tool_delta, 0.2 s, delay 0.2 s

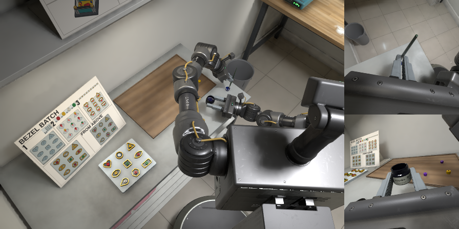R 241 1179 795, -96 0 30, 30 0 96, 42. L 354 1167 933, 64 77 8, 14 0 -99, 5. Base. Camera 1267, 4 86 52, 100 -4 0

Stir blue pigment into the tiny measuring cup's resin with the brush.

R500500500500500500491 L499505498500500500495 B500500500
